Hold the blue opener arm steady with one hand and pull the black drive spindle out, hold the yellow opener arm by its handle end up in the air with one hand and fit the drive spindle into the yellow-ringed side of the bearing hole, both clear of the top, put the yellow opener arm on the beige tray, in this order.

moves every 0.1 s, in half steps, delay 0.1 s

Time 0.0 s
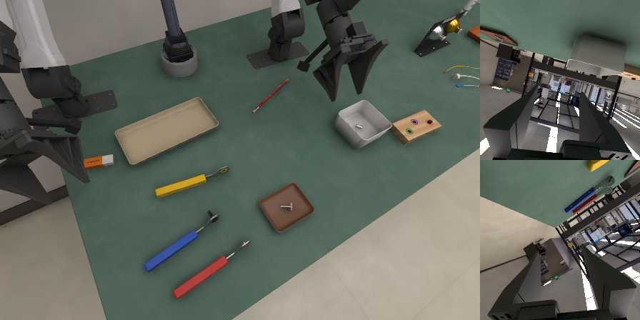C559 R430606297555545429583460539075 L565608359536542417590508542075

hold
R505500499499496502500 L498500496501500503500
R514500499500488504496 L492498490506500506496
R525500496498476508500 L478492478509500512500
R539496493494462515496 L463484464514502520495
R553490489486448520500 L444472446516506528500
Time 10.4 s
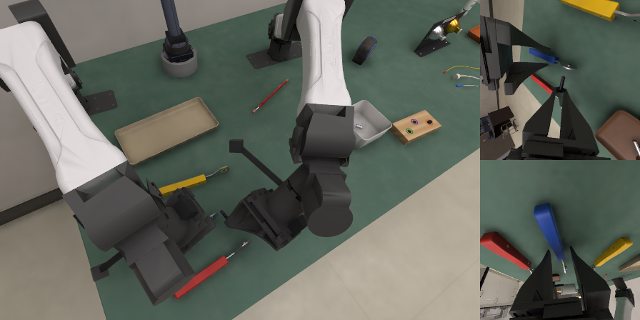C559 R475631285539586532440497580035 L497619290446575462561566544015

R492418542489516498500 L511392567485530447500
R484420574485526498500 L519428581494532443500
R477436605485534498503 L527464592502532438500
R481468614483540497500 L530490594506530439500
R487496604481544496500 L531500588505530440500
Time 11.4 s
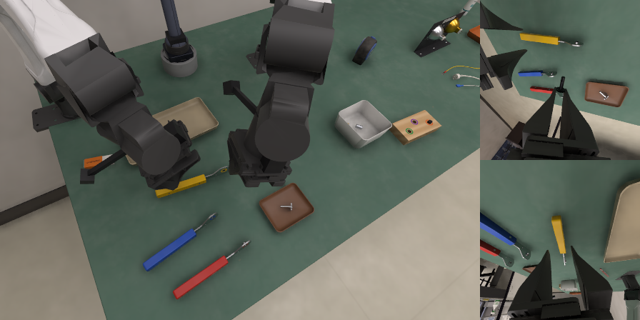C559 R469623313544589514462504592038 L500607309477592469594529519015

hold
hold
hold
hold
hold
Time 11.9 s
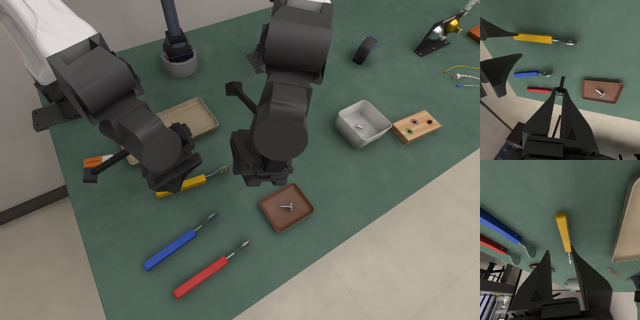C559 R470623311546588510465508594038 L501608309480593469595526518015

R500518512505502503500
R502542520513502505494
R499560521518502508500
R496574519522502511500 L498478503
R499566513
R503546506514498504500
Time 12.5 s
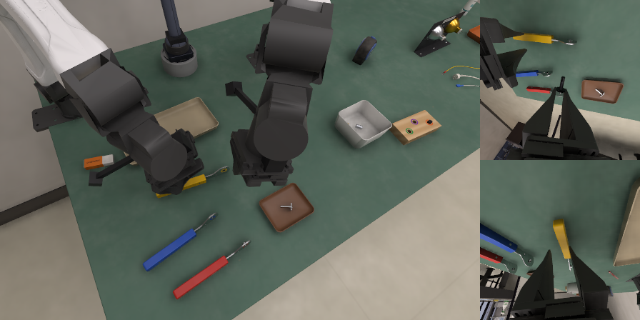C559 R470629312543589515466501594032 L501608309480593469595526518015

R506526501508498498500
R509514501505498496497
R508508498
hold
hold
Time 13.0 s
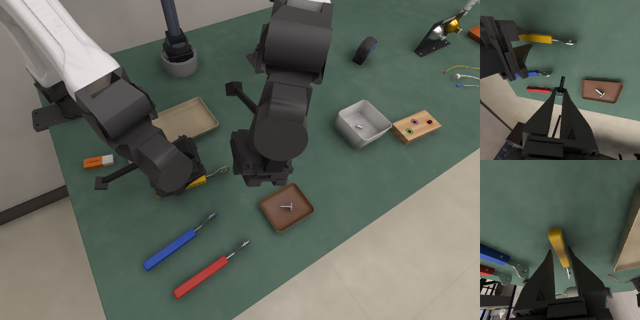C559 R470632313542589518466497594029 L501608309480593469595526518015

R505506499502498497471
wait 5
R505486496500498496500 L495480501494502499500
R506464494497500494500 L492484502493498500500
R505446496493502496500 L485484505
R502430501490504497500 L478484510
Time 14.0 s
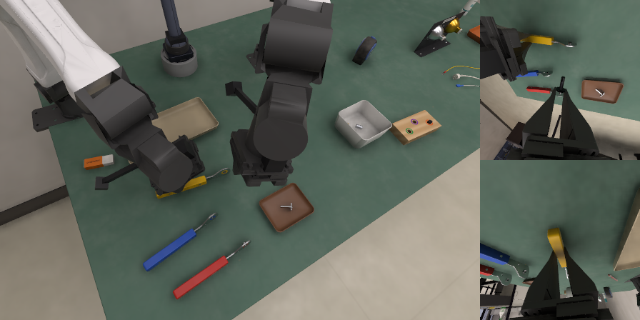C559 R470632313542589518466497594015 L501608309480593469595526518015

R494420510483506497500 L470482512
R485416521476510497500 L464478514
R481420535467514497500 L461478514
R476430544461518495500 L461478514490498501500
R475448543460520497500 L464480514
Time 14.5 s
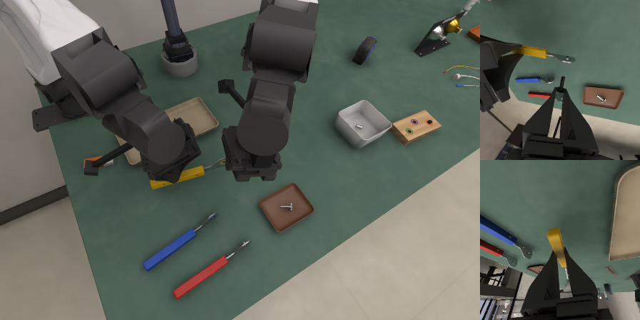C559 R469619316545589508468508594015 L496609313480593470595526518015

R479462527459522494500 L468482511
R487474511465522496500 L474480508
R491484499473520495500 L482480503
hold
R500492488486512496500
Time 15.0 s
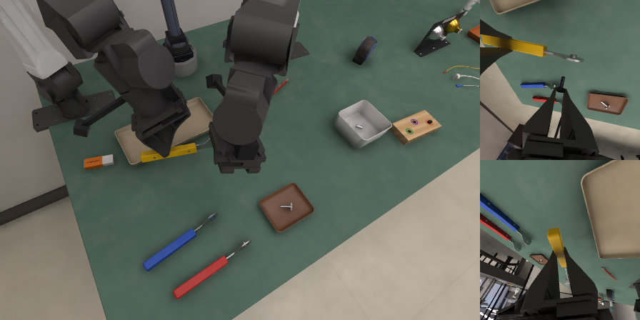C559 R465614324545588489474525593015 L491610315480593469595526518015

L495476497492498502500
hold
hold
hold
hold
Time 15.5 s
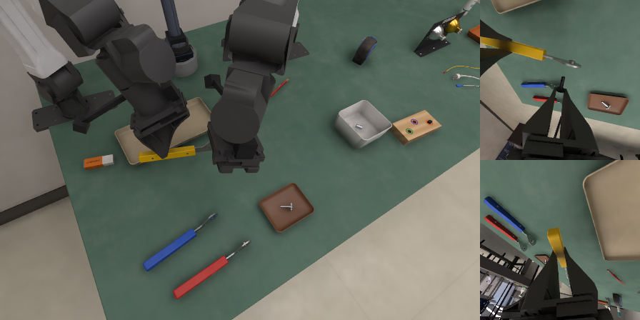C559 R465614322545588484477528593015 L491610315480593469595526518015

L499482509496500500500
L501484517499502497500
L503486527503506495500
L502486532504508493500
L503488534504508493500
L502488532504508493500
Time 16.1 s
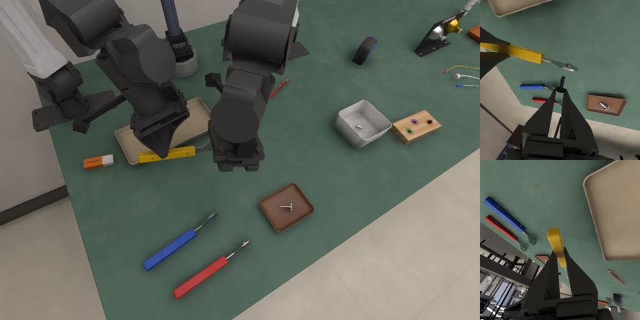C559 R465614322545588484477528593015 L492610317481594471595525517015

L503486527
hold
hold
hold
hold
hold
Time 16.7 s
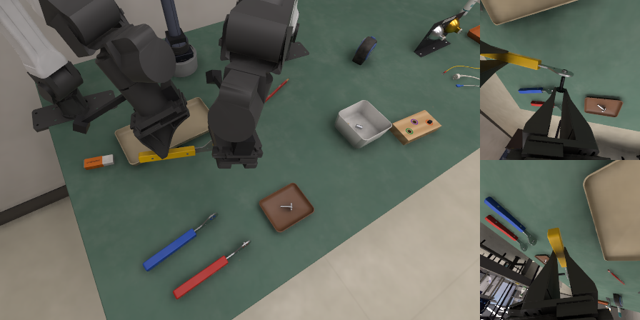C559 R465614322545588484477528593015 L492611319482595473596523516015

hold
R505494499499504495500 L496486507497508501500
R508494498501508494500 L494490503497512505500
R510496499502510492500 L491490504497514505500
R511496497502510492500 L491490504497516505500
R511494497 L491490504497514505500
R511494497500508493500 L494490503497512505500
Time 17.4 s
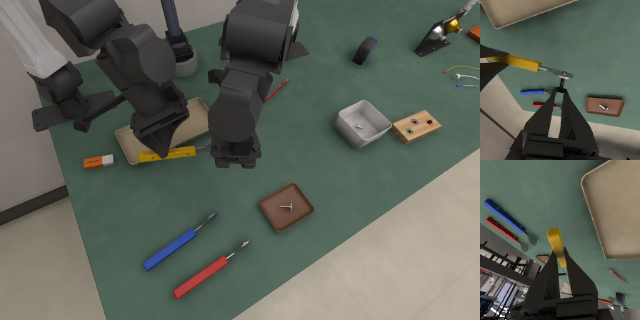C559 R465614323545588484481527594015 L492611320480594474596524512015

hold
hold
L494490503498506503500
R509494496499504495500
hold
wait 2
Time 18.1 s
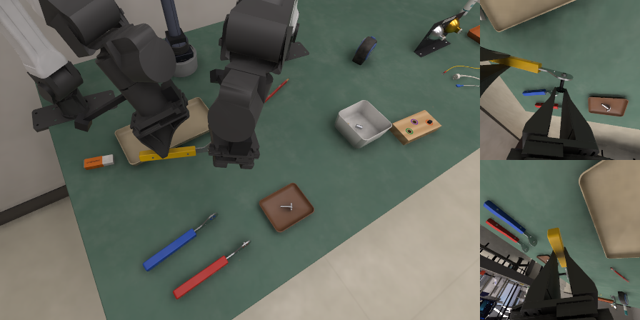C559 R465614323545588484483527595015 L491611319479594474597524509015

R514486480493508491500 L493494517505506503500
R518480466488512488500 L492498530511508504500
R520472454484518484500 L489500542516510505500
R524466444482520480500 L488502551519512507500
R524464440480522479500 L488502551519514507500
R524464435481524477500 L487502550519516507500
R522464439483524478500 L486502547518516506500
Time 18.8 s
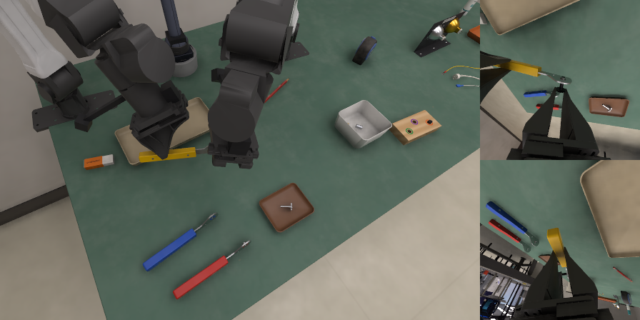C559 R465614321546587482486527595015 L491611320478594475597524507015

R523462434481526477500 L487502550519518507500
R524456428478528475500 L486504559524518507500
R524450421476530474500 L485504568526518506500
R525444415472530472500 L485506577531518507500
R527438407469532470500 L484508586535518507500
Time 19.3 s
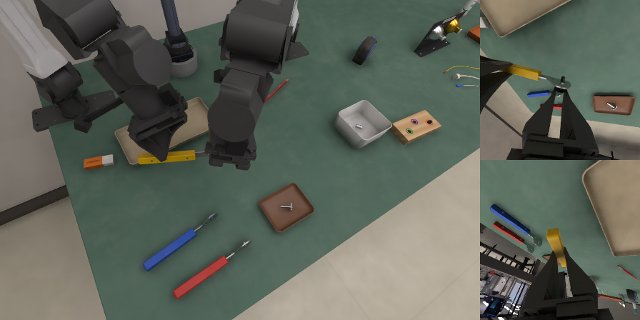C559 R465613320547586480490527596015 L491611320476594475597525501015

R527436407469532470500 L486508587
R527440416 L487508585
R524452435476522479500 L490506568529512506500
R521464449481516482500 L491504550522510506500
R520468454482516483500 L490502548520508505500
hold
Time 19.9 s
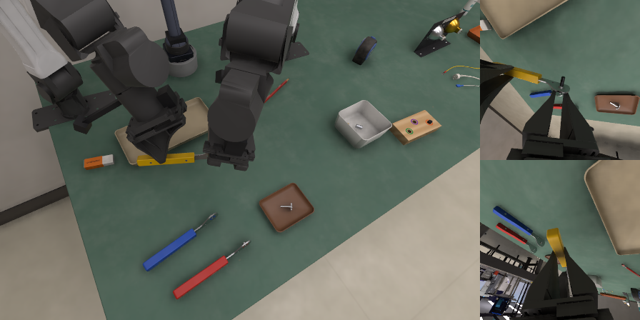C559 R465613319547586480493527596015 L490610319474593474597526498015

L490502548520508505500
hold
R518470457483514485500 L492502544518508506500
R508486482493506491500 L494496518505504503500
R499502509503498499500 L497490489494500503500
R497506517506496501500 L498486480489498503500
R496508519508494502500 L499484478
R496508519 L496484479489500503500
R496508514 L497486482
R497502505502500501500 L495488492495500501500
R500498496498502499500 L495492504499502502500
R501496494
L497492505
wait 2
L497492505499500502512
hold
R502496497498502496500
hold
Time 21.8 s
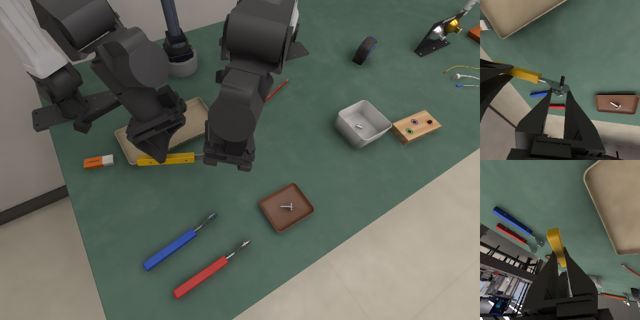C559 R465613319547586480493526596015 L490610319474593473597526498027

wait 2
R503496499499500497500 L501492498501502503481
R501496505501496498500 L506486494501502503504
R493496524504490500500 L521458492497498501500
R482498545511480502500 L538432490491494499516
R472502572519468504500 L567438500488484497500
R464506592525458505500 L597458520489472496504
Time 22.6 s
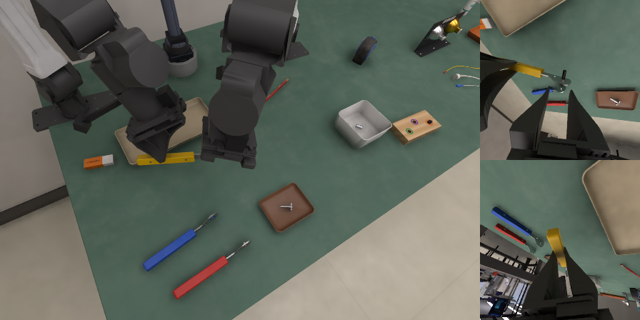C559 R464613320547586482491525596015 L491606318474592471596526498035

R459518608531450507500 L622468542486464492500
R458528617534444509500 L633472546482460492505
R459538620536444510500 L631474538477458491500
R461544616534444509500 L622476530475460492500
R468542602531452507500 L600480520477466491500
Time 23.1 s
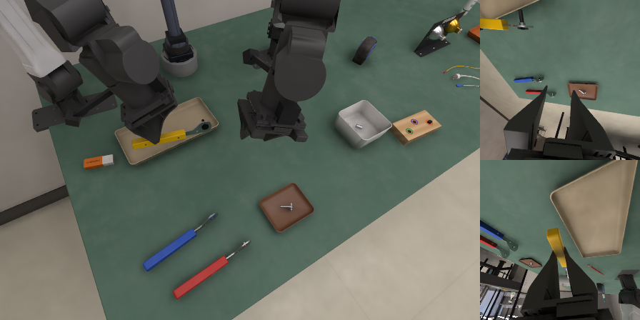C559 R458616335544589505468511594015 L511603326483592465596523515044

R474534580524462503500 L573484511481474493500
R486520552 L544486500
R495508532511484497500 L523490493488490497500
hold
hold
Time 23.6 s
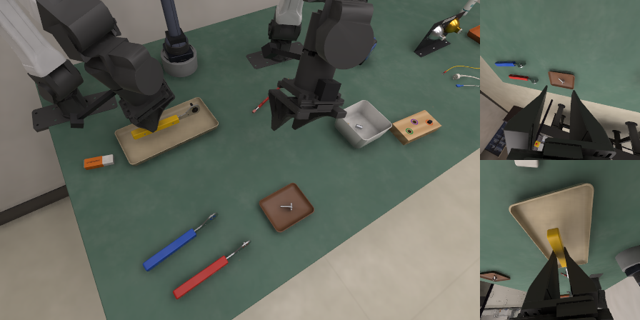C559 R453623347537589525450496587015 L524602330492590456594521526044

hold
hold
hold
R500520507505496499500
R500538504507498500500
R499556502508500498500
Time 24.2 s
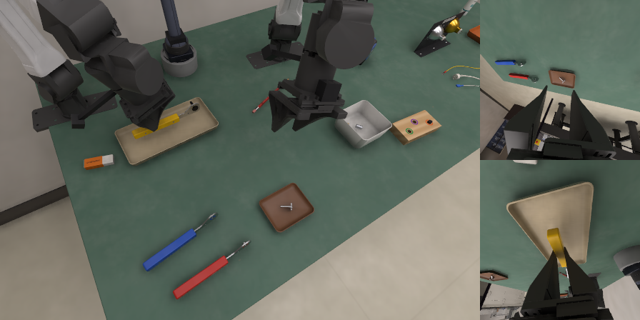C559 R453623347537589526449496586015 L524601329492589455594522526044

R501562503508500498500
R504550500
R512532500
hold
hold
